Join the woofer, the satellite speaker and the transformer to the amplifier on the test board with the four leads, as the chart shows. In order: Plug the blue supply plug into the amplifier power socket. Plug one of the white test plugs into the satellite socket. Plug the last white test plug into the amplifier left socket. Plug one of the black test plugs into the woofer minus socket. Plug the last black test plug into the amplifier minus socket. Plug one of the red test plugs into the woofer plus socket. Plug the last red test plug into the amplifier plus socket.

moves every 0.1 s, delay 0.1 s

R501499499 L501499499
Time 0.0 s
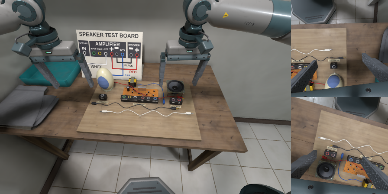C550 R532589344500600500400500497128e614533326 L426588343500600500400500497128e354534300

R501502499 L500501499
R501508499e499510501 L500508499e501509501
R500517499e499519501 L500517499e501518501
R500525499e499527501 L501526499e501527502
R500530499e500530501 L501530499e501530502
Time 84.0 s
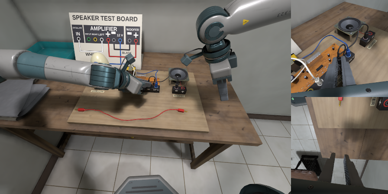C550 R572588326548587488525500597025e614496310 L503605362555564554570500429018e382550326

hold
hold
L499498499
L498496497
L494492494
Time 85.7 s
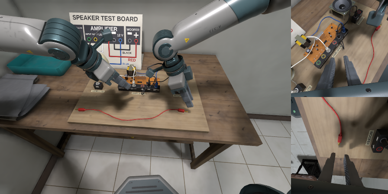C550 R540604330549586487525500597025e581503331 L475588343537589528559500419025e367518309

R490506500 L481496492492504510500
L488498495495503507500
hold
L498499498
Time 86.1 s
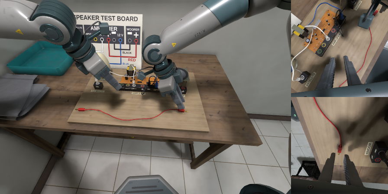C550 R538605330548587487525500597025e578504332 L469587342530593520556500417025e367516308

R500499499 Le502497500
hold
L501499499
hold
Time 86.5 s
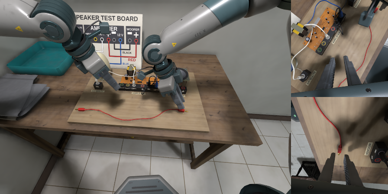C550 R537605330548587487525500597025e578504332 L469587342529594519555500417025e367514308

hold
hold
R502500499
L502500499
hold
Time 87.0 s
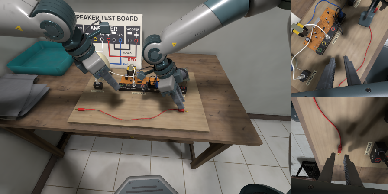C550 R538605330548587488525500597025e579504332 L469587342529594519555500417025e368514308

hold
hold
hold
R501506499
R501513498500501499500
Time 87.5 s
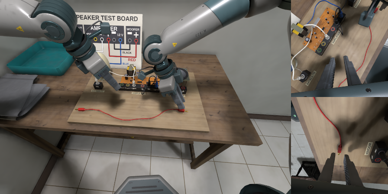C550 R538606330548587488525500597025e579504332 L469587342529594519555500417025e368514308

R501520498
R501523499
R501520499
R501514499501500500500
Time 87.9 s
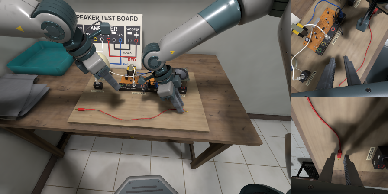C550 R538613330549586487526500597025e577509335 L469587342529594519555500417025e368514308

hold
hold
hold
hold
R501500499500500500475
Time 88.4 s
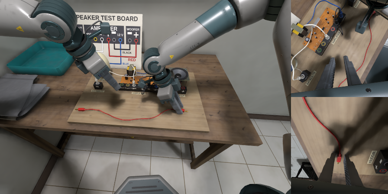C550 R538615330549586488525500597025e576510335 L469587341529594519555500417025e368514308

hold
hold
hold
hold
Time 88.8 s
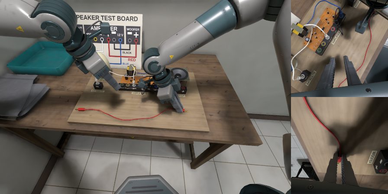C550 R538615330549586487526500597011e576510335 L469587342529594519555500417025e368514308

hold
R501496499500500501500 L500499499499501502500
R501492499501501502500 L498500499497502504500
R501486500501501505500 L496502498495503508500
R501482501502502508500e522487489 L493504497493505512500
R502481504503503511500 L491505496491507516500
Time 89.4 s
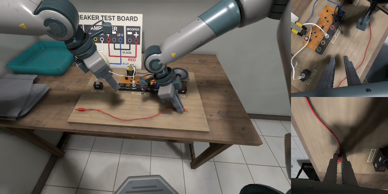C550 R538612330546588488526500596011e581508333 L468588341524596515553500415025e372513310

R503482507504504515500 L490505497490508519500
R504487510505504518500 L489506497489509520500
R505490513506505520500 L489506497489509520500
R505493514507505521500 L489506496490509521500
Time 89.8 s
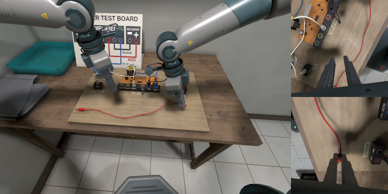C550 R539607332529595491531500595011e597506326 L464590341504600502545500411025e383509317

R504493515508505522500 L488506496491508521500
R504493514508505522500 L488506496492508521500e543493520
R504494514508505522500 L488506496492508521500e544494519
R504494514508505522500 L488506497492509522500e545495518
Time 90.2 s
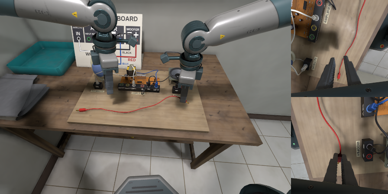C550 R540605338504600499536500593011e618511316 L460593340479597492536500407025e396507323

R504494515509505522500 L488506497493509522500
R503494515509505522500 L488506497494508520500
R503494514510505521500 L489505497495507518500
R503494514510506521500e540528464 L491503497496506514500
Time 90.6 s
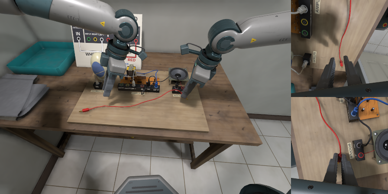C550 R542603343478597510542500591011e635520304 L456595339455588488526500403025e410507328

R503493514511506521500 L493502498497504510500
R503493515511505521500 L496501498498503506500
R503493515511505521500
R503494515511505520500
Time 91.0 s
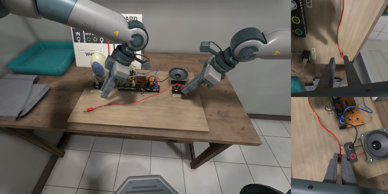C550 R543601348456587524548500588011e647530291 L454596339444582488521500402025e415507330

R503494514511505520500
R503494514512505520500
R503493514512505520500
R503494513512505519500
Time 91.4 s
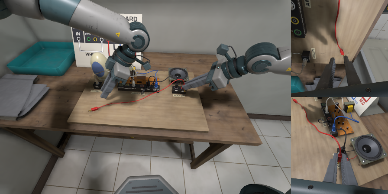C550 R544600354440570538553500585011e654541279 L454596339443582488521499402025e415507330

R503494512511505517500
R502495509508504513500
R501496506506503509500
hold
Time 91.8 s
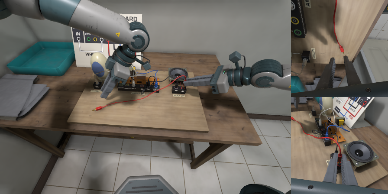C550 R545598358430552549558500582011e657546273 L454596339443582488521500402025e415508330

hold
hold
hold
hold
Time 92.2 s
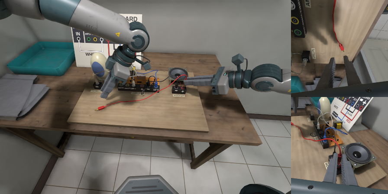C550 R546598359430550550558500581011e658547272 L454596339443582488521499402025e415507330

hold
R498499499 L498499499
hold
R497499499
R498499499
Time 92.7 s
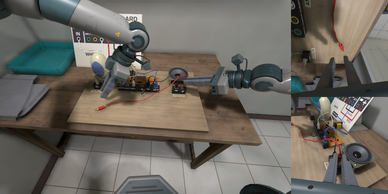C550 R545598359430550550558500581011e657547272 L453596339443582488521499402025e415507330

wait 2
R499500499
R499502499
R499504499
R499505499
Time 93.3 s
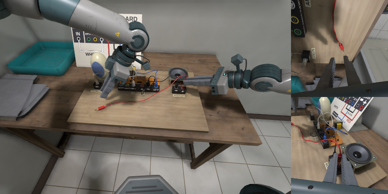C550 R545598359430550550558500581011e657547273 L453596339443582488521499402025e415507330

R499506499
R499508499
R498511499
R498513499500500499500e497500507
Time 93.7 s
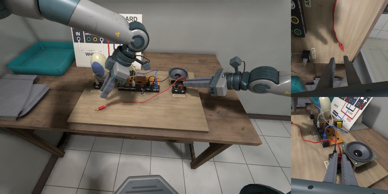C550 R545601359430550550558500581011e657548273 L453596339443582488521500402025e415507330

R498513499499500498500
R498514499 L499500499
R498512499498500498500
R498511500
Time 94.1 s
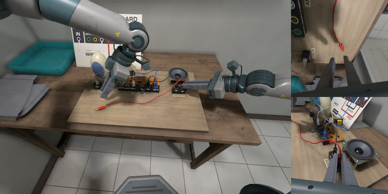C550 R545604359430550551558500581011e657548275 L453596339443582488521500402025e415508331

hold
hold
R498504499499500499500
R499501499500500500500
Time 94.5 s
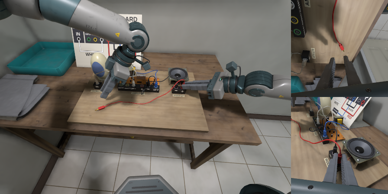C550 R545605359430550551558500581011e657548275 L453596339443582488521500402025e415508331

R499498498500500501500
R500496498
hold
hold
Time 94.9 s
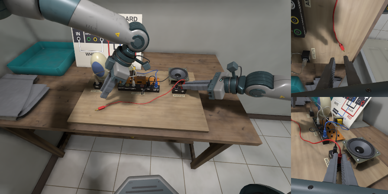C550 R545605359429550550558501581011e657548274 L453596339443582488521499402025e415507330

R499496498501500501500
hold
hold
hold
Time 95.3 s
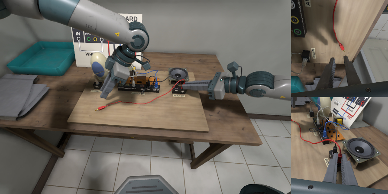C550 R545605359429549550558501581011e657549273 L453596339443582488521499402025e415507330

hold
R499496498501500500510
R499496498501500500508
hold
hold
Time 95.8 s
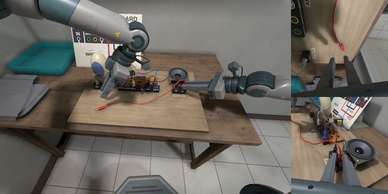C550 R545604359429549551558500581019e657549273 L453596339443582488521500402025e415507330

R500499499 L498501499500499500500
R502497497 L497503498500497500500
R506493494 L495507495500493500500
R510489491 L492512493500489501500
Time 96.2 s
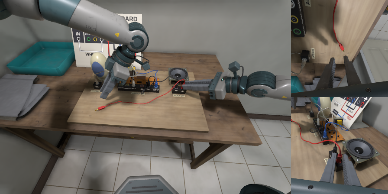C550 R546603358429549551558500581019e658548272 L453597338444581486524499403025e414508330

R513487489 L490516491500486501500
R515486487 L489517491500485501500
R514487488 L490516492500486501500
R510489491 L492512493500489501500
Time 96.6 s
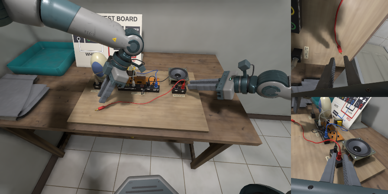C550 R552599354429549551558500581019e660548263 L449603336446581475541500409025e411512331

R506493494 L495508495500493501500
hold
hold
hold
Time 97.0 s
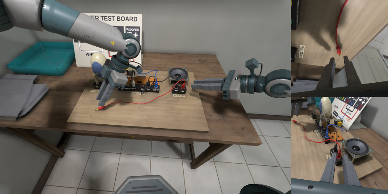C550 R553598353429549551558500581019e661549260 L448605335447580473546500411025e410514332

hold
L499506499501500499500
L499513499501499498500
L499520498501499497500
L499523498
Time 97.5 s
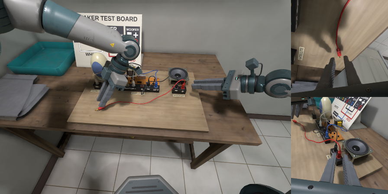C550 R553598353429549551558500581019e661549260 L448609335448581473546500411025e409516332

L500520499e502510504
L500514499e503507503
L500507499
hold
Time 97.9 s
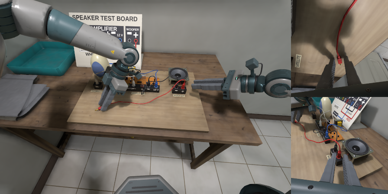C550 R553597353429549551558500581019e661549260 L448614335449582473546500411025e410519333

hold
L499500499501500500475
hold
L499499499
